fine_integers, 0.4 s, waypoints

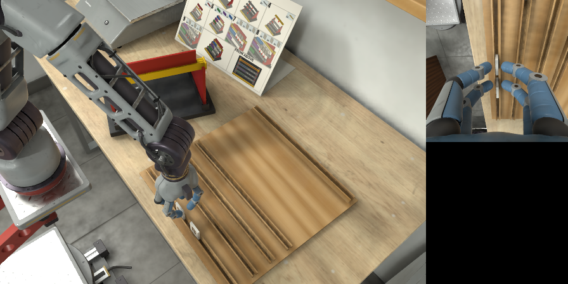R 524 -360 81, 0 0 -100, 100 -2 0, 14, tips 19 -15 146, 18 15 146, -18 15 147, -18 -15 146. Base. Camera 332 -745 900, 36 47 -80, 79 -61 0
52373,-35991,8071,-22428,-21982,-19,1445,1873,-1545,14627,1842,1500,14631,-1842,1542,14653,-1842,-1503,14639,0,0,0

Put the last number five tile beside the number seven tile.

52419,-35844,5428,-22475,-21828,22,1462,1873,-1499,14625,1842,1510,14627,-1842,1551,14649,-1842,-1520,14641,4,3,3
